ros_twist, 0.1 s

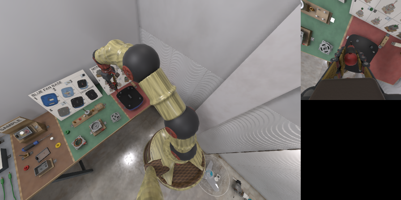R 617 285 1044, 1 1 -100, 75 -66 0, 30. Camera 40 173 1704, 47 -16 -87, -32 -95 0

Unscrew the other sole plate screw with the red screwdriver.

twist: {linear: {x: 0.013, y: -0.005, z: -0.001}, angular: {x: 0.00, y: -0.01, z: 2.22}}
gripper: {position: 0.001}
